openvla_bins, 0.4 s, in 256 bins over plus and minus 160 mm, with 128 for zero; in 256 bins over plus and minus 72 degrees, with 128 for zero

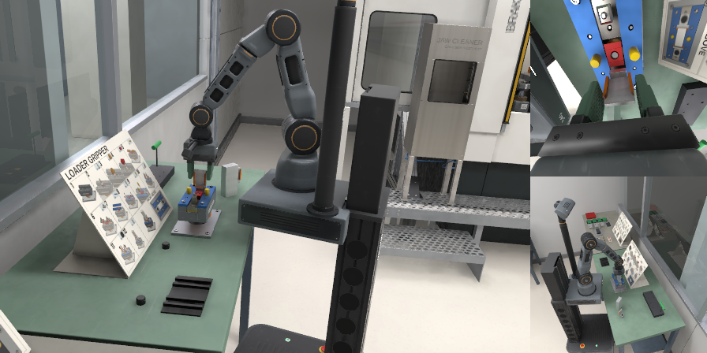R -199 -8 1440, -7 94 35, -99 -9 5, 47. Base. Camera 1516, 6 -94 -34

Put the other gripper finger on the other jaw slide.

128 118 124 128 128 128 127 128 128 128
